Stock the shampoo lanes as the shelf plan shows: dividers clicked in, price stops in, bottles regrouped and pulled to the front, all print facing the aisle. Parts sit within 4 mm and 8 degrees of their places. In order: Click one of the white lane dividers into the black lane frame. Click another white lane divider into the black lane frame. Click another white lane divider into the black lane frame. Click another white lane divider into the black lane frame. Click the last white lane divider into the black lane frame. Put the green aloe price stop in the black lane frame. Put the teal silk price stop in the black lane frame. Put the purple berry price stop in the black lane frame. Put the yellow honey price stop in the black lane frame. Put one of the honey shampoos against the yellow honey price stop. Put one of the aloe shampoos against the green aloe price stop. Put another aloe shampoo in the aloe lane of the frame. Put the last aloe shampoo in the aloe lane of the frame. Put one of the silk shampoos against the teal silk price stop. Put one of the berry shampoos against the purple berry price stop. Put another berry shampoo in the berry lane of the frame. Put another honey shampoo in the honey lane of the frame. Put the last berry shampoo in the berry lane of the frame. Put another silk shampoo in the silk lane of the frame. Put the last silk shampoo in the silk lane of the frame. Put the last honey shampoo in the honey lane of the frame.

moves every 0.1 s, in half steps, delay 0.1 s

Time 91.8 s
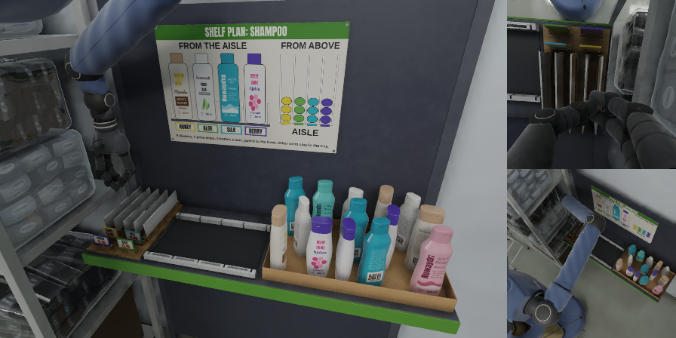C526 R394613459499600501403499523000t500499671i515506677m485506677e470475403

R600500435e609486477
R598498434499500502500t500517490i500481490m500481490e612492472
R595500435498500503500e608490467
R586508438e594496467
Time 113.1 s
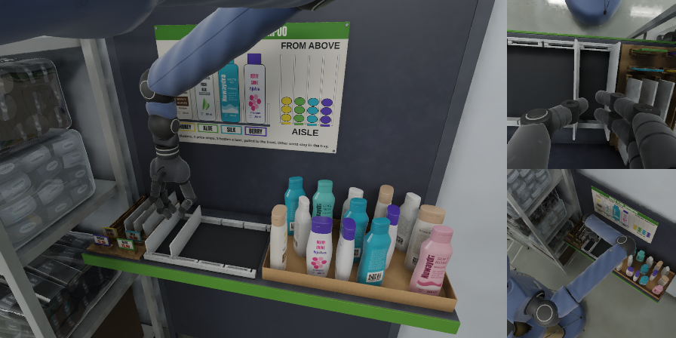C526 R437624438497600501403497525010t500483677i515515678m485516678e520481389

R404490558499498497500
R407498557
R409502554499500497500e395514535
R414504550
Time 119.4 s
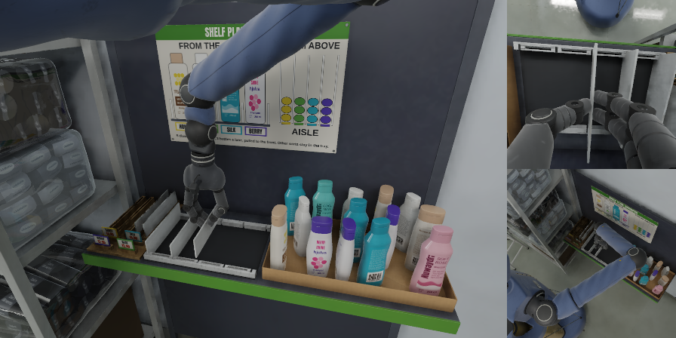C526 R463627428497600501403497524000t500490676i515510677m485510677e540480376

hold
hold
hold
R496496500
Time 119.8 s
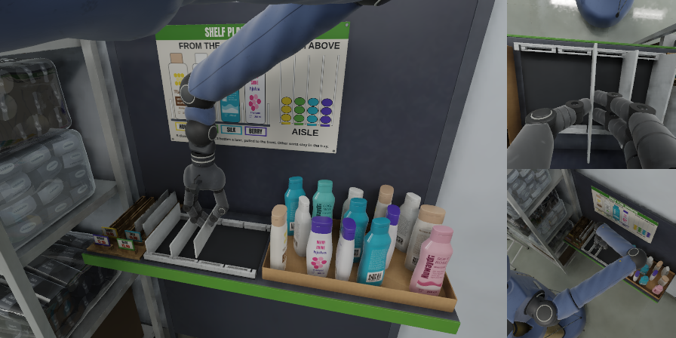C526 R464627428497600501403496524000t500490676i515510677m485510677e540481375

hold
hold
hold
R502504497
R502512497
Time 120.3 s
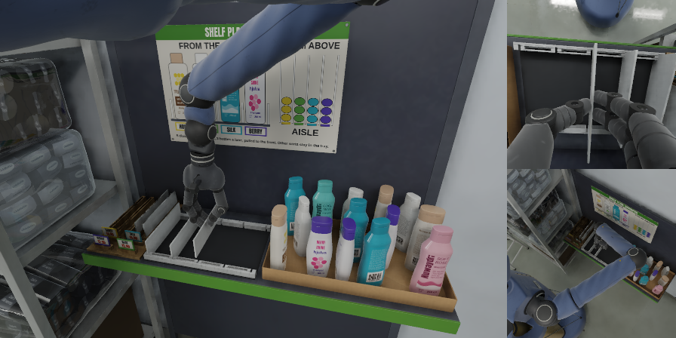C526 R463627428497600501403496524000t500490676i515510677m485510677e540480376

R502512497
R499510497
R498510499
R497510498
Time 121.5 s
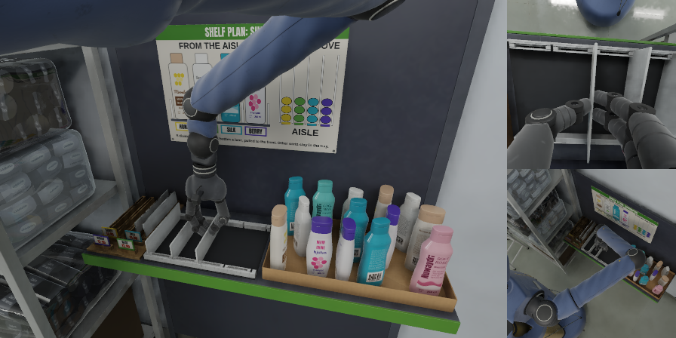C526 R464635428497600501403496524000t500490676i515510677m485510677e539485377

R498504499t500501500i500499500m500499500
Rt500499500i500501500m500501500
Rt500498500i500503500m500503500
Rt500497500i500503500m500503500
hold
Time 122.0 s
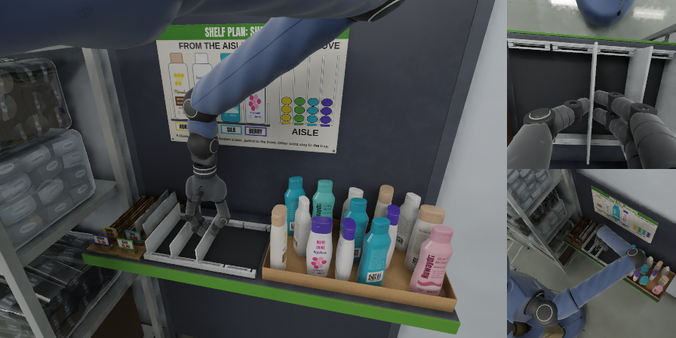C526 R464635428497600501403496524003t500487676i515512678m485512677e539486377

hold
Rt500498500i500501500m500501500
Rt500498500i500502500m500501500
R498496499m500502500
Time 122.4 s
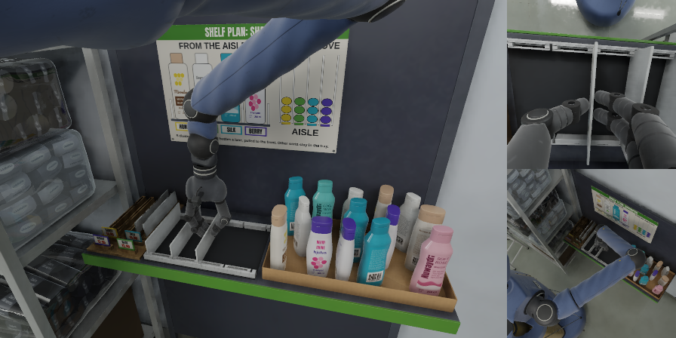C526 R464635428497600501403497524007t500485676i515514678m485514678e539486377

R498494499
Rt500499500
R496482500
R489462503
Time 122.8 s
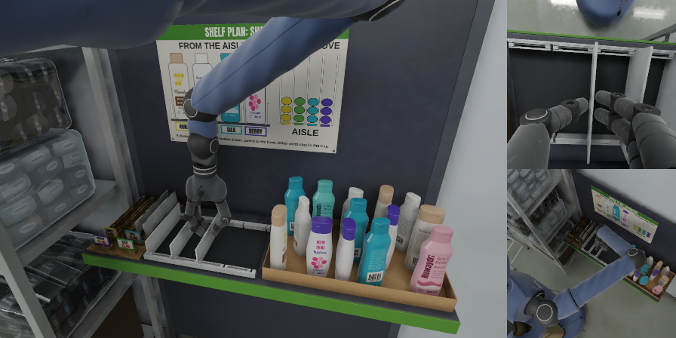C526 R464635428497600501403497524010t500483676i515516678m485516678e539486376

R469448516
R438446532e451474533
R411458548499500497500e423480551
R394476559e401500560
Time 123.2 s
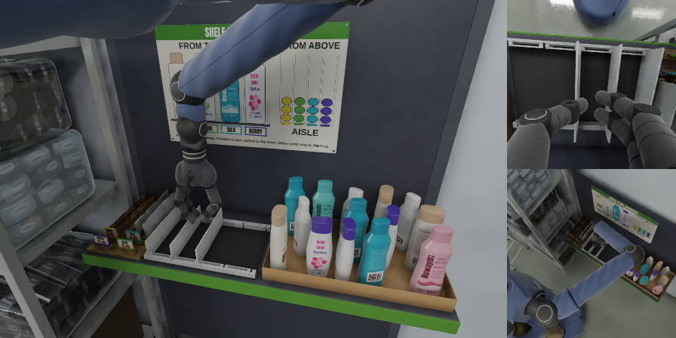C526 R455624433497600501403496524011t500483676i515516678m485516678e535480379

R389492560498500496500e393510560
R390496558e389514556
R391498557501500498500
R393500558501500498500
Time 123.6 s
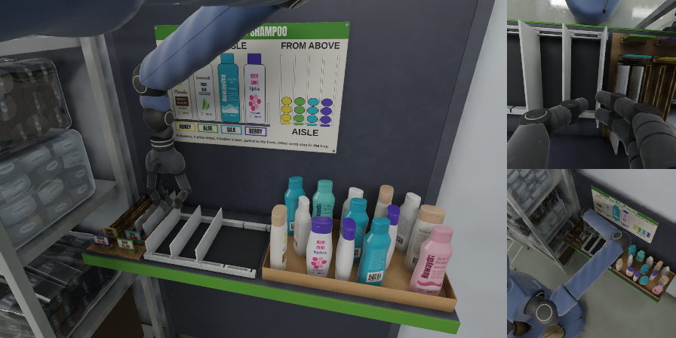C526 R431623446499600499403499524011t500483676i515516678m485516678e512480392

R406504552
R427510537501500498500e417518526
R456510522e445512515
R481502507e480510506
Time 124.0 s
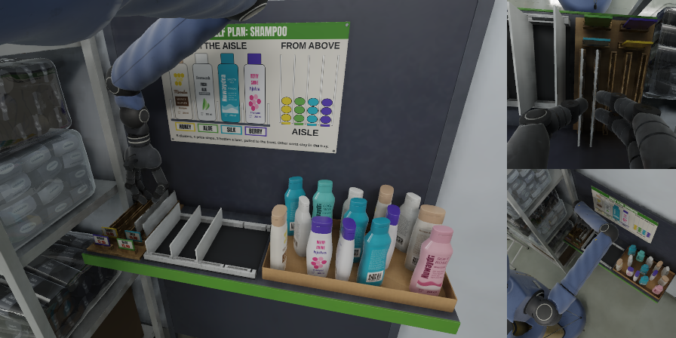C526 R413625456500600499403500524011t500483676i515516678m485516678e491485400

R496498500
hold
hold
hold
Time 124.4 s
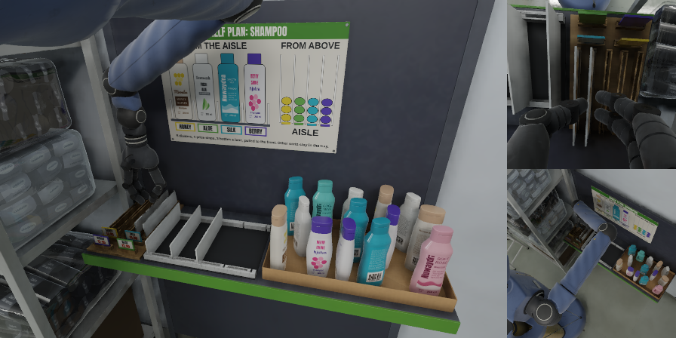C526 R412625457500600500403500524011t500483676i515516678m485516678e489485400

hold
R499498497
hold
hold
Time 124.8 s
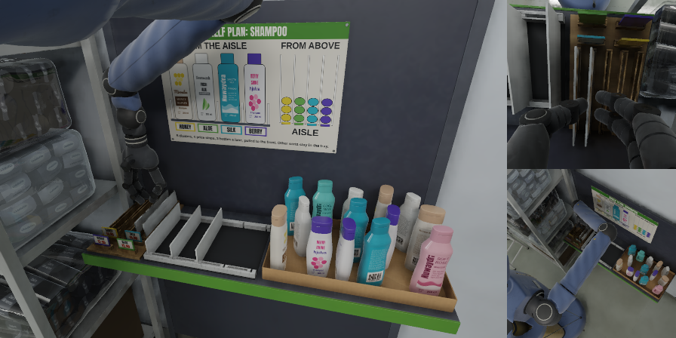C526 R412625457500600500403500524011t500483676i515516678m485516678e489485400

hold
hold
R501518498501500498500
R505536496
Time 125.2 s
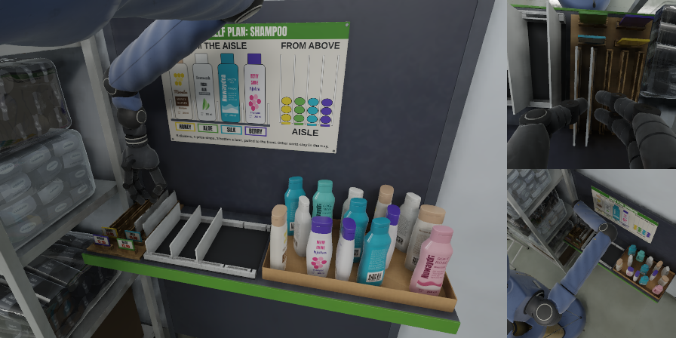C526 R413625457500600500403500524011t500483676i515516678m485516678e489485400

R504538498
R500524500
R498512499
hold
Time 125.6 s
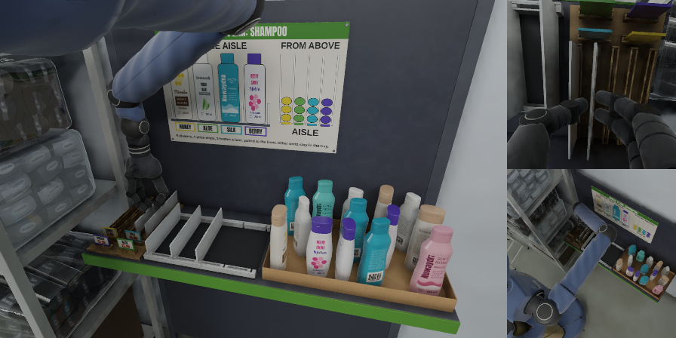C526 R414633457500600500403500524010t500483676i515516678m485516678e488491400

hold
Rt500503500i500497500m500497500
Ri500496500m500496500
Rt500503500i500496500
Rt500503500i500496500m500496500
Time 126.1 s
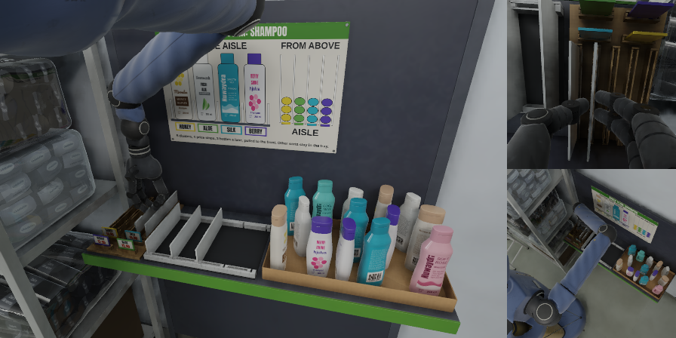C526 R414633457500600500403500524006t500485676i515514678m485514678e488491400

Rt500503501i500495500m500496500
Rt500501501i500501500m500501500
Rt500509496i500493497m500493497
Rt500519489i500484492m500485492
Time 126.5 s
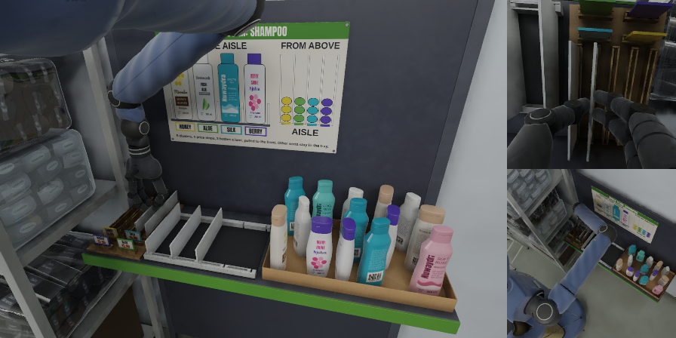C526 R414633457500600500403500524002t500487677i515512679m485512678e488491400

Rt500526484i500477489m500478489
hold
Rt500524486m500479490
hold
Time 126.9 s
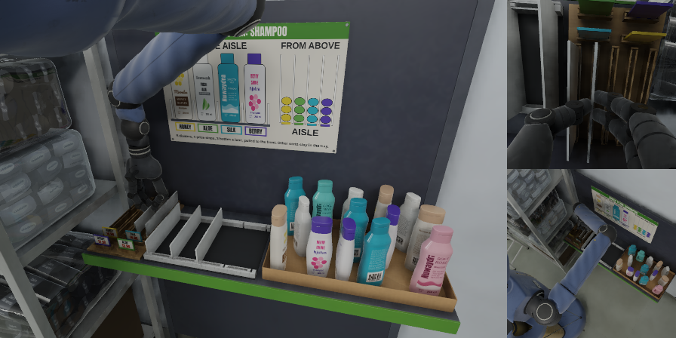C526 R414633457500600500403500524000t500490675i515511677m485510677e488491400

hold
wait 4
R499474497
R499450497e503466499
R498426499
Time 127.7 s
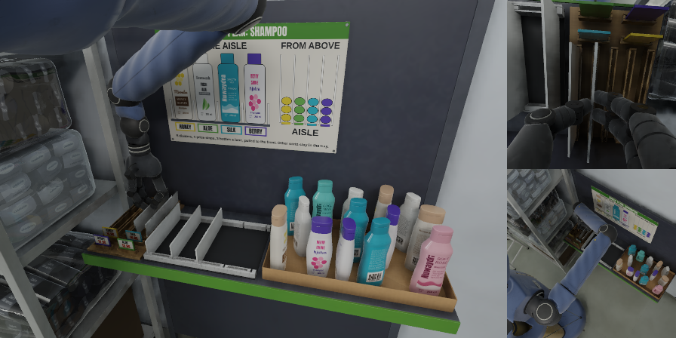C526 R414630457500600500403500524000t500490675i515510677m485510677e489490400

R500416496
R519426488
R544450476
R573474463499500502500e573476475
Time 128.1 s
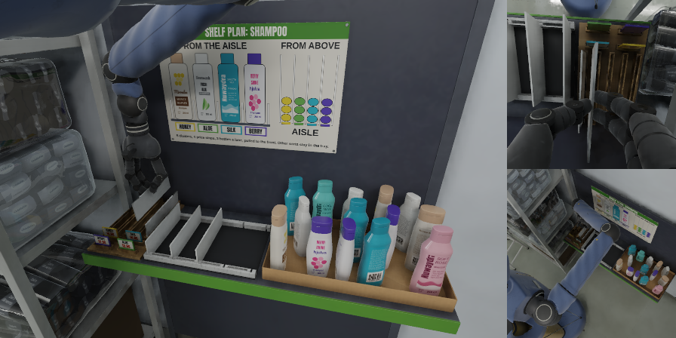C526 R417615455500600501403500524000t500490675i515510677m485510677e494479399

R597490450e596482464
R605496446e606488456
R606498444499500502500e605494450
R605498446499500502500e600494447
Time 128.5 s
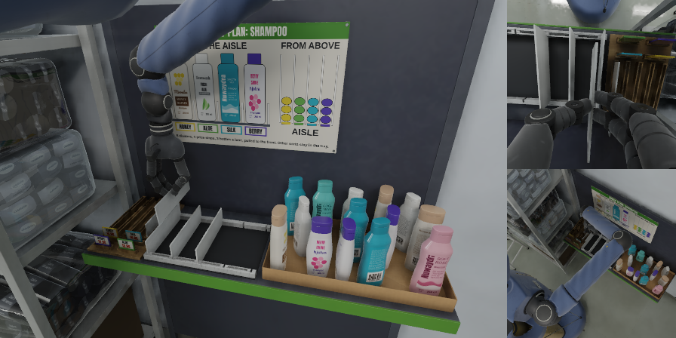C526 R438613445499600501403499524000t500490675i515510677m485510677e514474391

R603498445e595494444
R603496445499500502500e593494438
R605498446e595496432
R604500447499500502500e589498431
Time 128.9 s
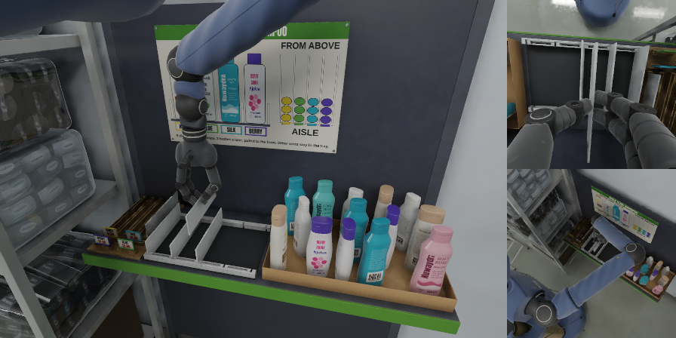C526 R462613433498600501403497524000t500490675i515510677m485510677e536471378

R595506451e577502435
R567528464e551518457
R537548479e522534483
R515558491e508542498
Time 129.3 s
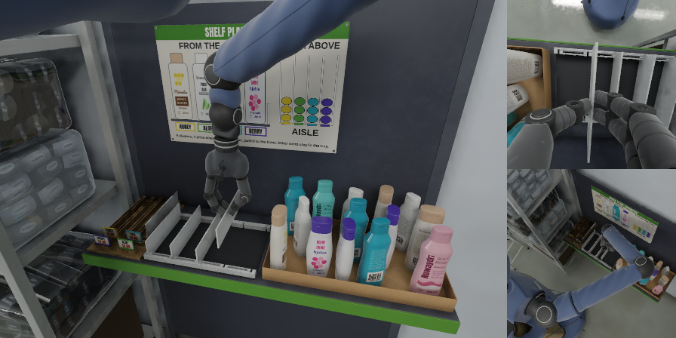C526 R480617424496600501403496524000t500490675i515510677m485510677e552472364

R502554497500500500500e504552500
R496530500e507542497
R498508496t500523487i500477489e505522496
Re500502500
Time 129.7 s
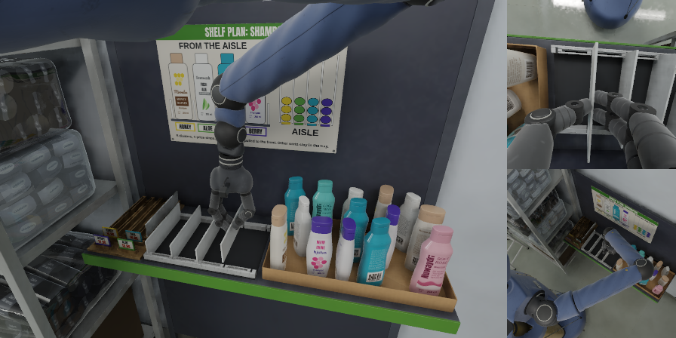C526 R482627423496600501403496524000t500490675i515510677m485510677e554481364

hold
hold
hold
hold
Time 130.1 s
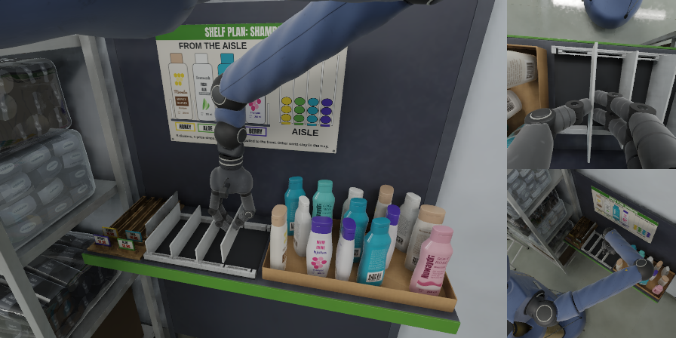C526 R482627423497600501403496524000t500490675i515510677m485510677e554481364

R497496501
hold
hold
hold
R498504499
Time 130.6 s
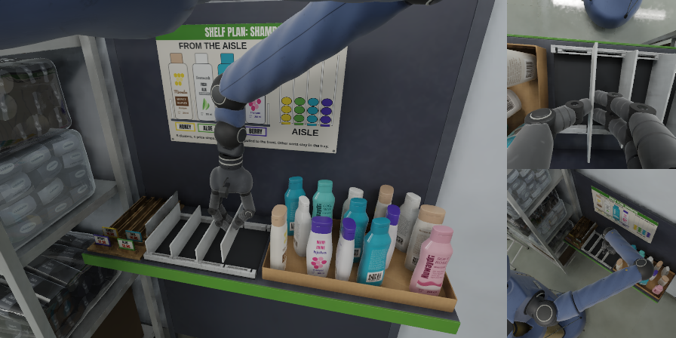C526 R482627423496600501403496524000t500490675i515510677m485510677e554481364

R500510500
R500512500
R498510499
R498510499
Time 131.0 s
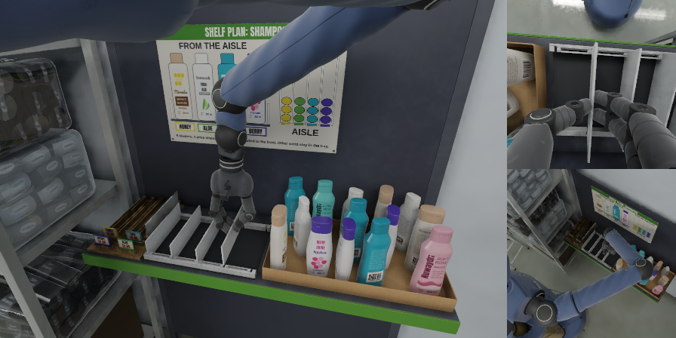C526 R482629424496600501403496524000t500490675i515510677m485510677e553482365

R498510499
R499510497
R498512499
R500518500
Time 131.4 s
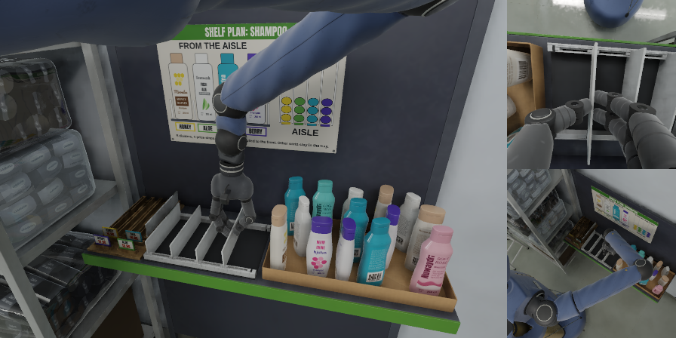C526 R482632423497600501403496524000t500490675i515510678m485510677e553484365

R502520501
R502516504500502500500t500524486i500478489
hold
hold
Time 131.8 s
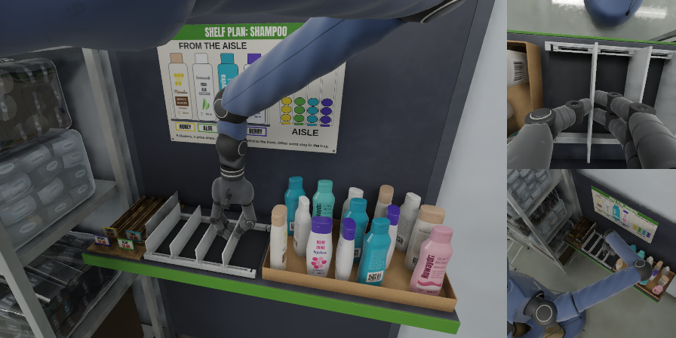C526 R482635423496600501403496524000t500491674i515510677m485510677e553487365

hold
Rt500518491i500484493m500484494
Rt500506497i500494498m500494498
Rt500499500i500501500m500501500
Rt500498500i500502500m500502500
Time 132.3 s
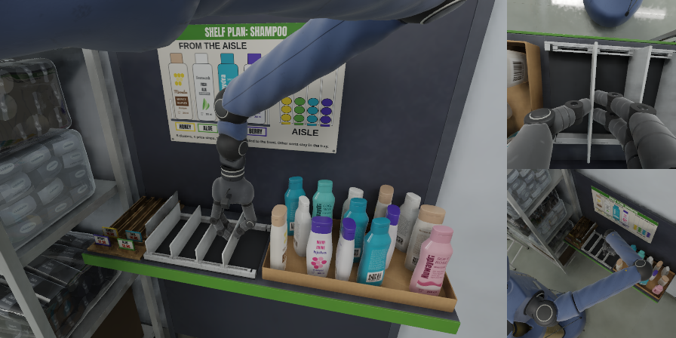C526 R482635423496600501403496525000t500489675i515511677m485511677e553487365

Rt500498500i500502500m500502500
hold
hold
R498494496
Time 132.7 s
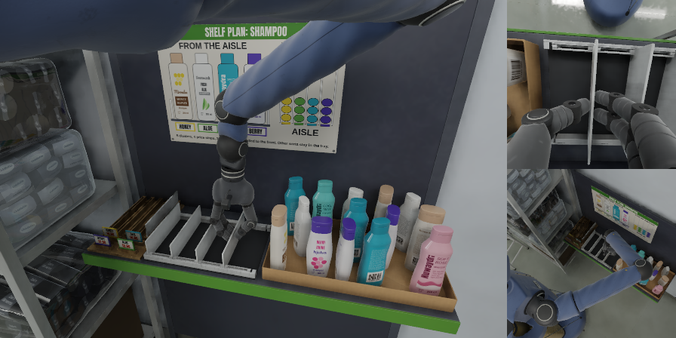C526 R482636424496600501403496525004t500487675i515513678m485513677e553487365

Rt500501500
R497494498
R496490500
R492472502
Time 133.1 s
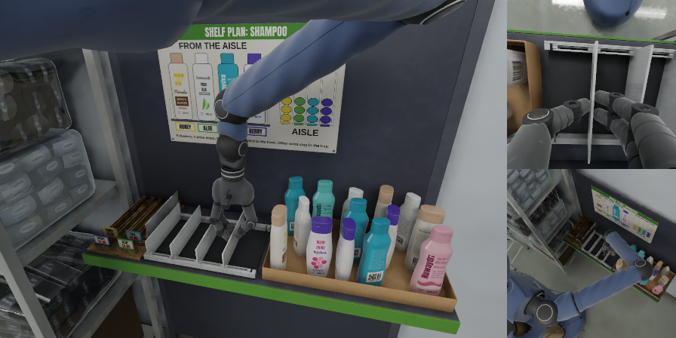C526 R482635423496600501403496525004t500487675i515513678m485513677e553487365

R484456507
R458446518t500501499e473470523
R428448532499500497500i500501500
R406464545t500498501i500502500m500501500
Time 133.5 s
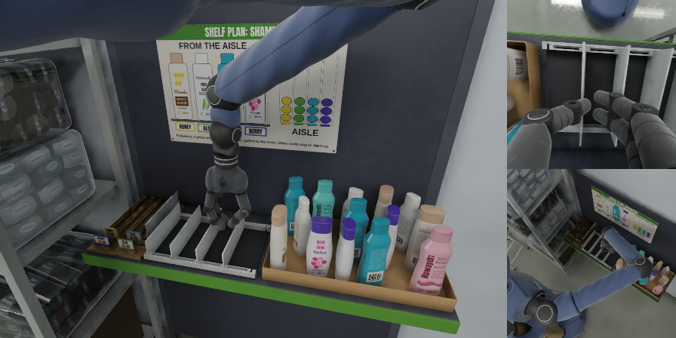C526 R476626427496600501403496525003t500488675i515513678m485513677e551482367

R397482551t500496502m500502501
R393492553499498497500t500496502e408506567
R394496552t500497501e399506566
R391498552499500497500i500501500m500501500e401516560
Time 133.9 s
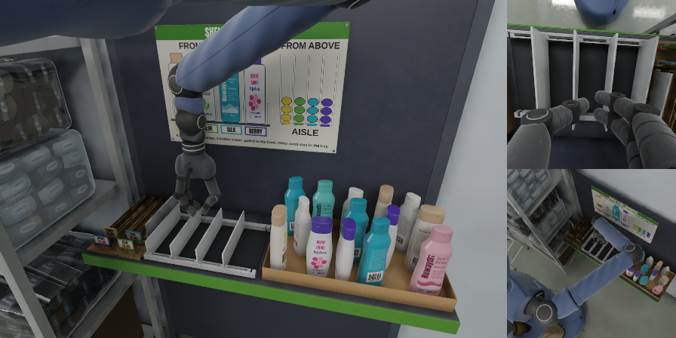C526 R454623438498600500403498524008t500484676i515515678m485515678e533481381

R391498552e399516555
R394502549501500498500
R401500549
R420508537
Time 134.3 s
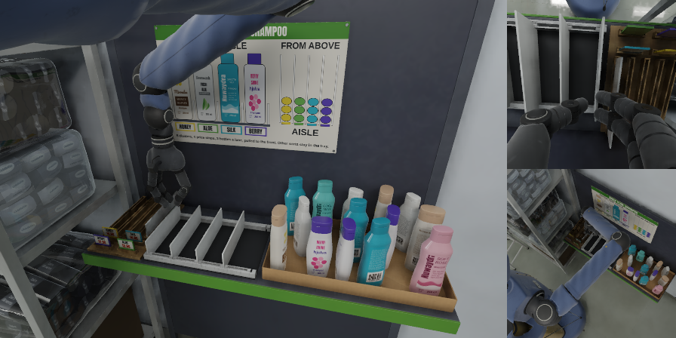C526 R431623450499600500403500524010t500483676i515516678m485515678e511483393

R445510527501500498500
R474508512
hold
R499496497
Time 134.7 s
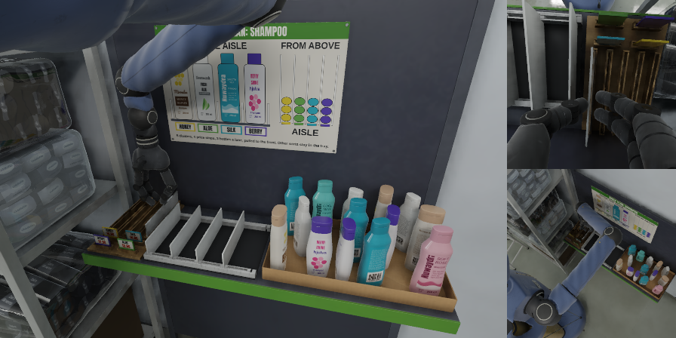C526 R421625455500600499403500524010t500483676i515516678m485515678e498488398

hold
R497500501
R499514502e495508504
R503526502502500501500
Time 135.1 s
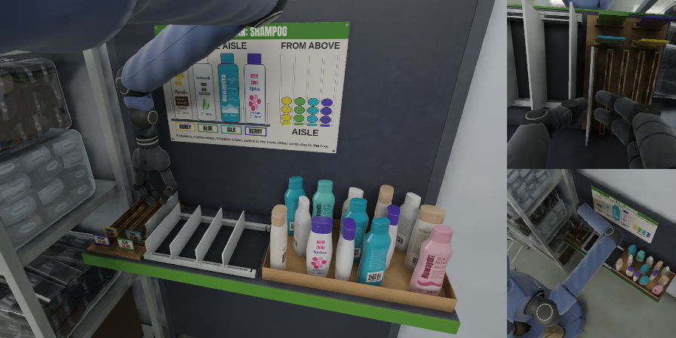C526 R422626455500600500403500524010t500483676i515516678m485515678e498488398

R503528502
R503522502
R501522498
R497516498
